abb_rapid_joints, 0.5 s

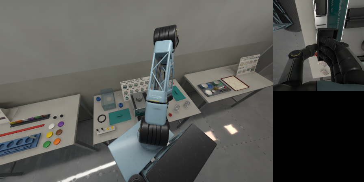R joints 47 50 -20 143 -51 -24 19, 226 -340 220, 9 -4 -100, 87 -48 9, 0, tips 0 -12 175, 30 7 178, 0 8 178, -30 9 178. Torso joints 753. Base. Camera 0 156 1159, 49 -39 -78, -62 -79 0
MoveAbsJ [46.5,50.4,-20.2,142.5,-51.4,-24.1,19.5], vmax, fine, tool0;
g_MoveTo 0.0;
Set_thumb [0.0,-11.7,174.9];
Set_index [30.3,7.4,177.8];
Set_middle [0.0,8.3,177.6];
Set_ring [-30.3,9.2,177.6];
Set_torso [753.0];
Set_base [0.0,0.0,0.0];

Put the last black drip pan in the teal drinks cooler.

MoveAbsJ [54.7,66.0,-11.0,132.7,-30.6,-26.1,-6.3], vmax, fine, tool0;
g_MoveTo 0.3;
Set_thumb [0.0,13.8,160.9];
Set_index [30.3,-6.8,171.2];
Set_middle [0.0,-4.9,171.4];
Set_ring [-30.3,-4.3,171.4];
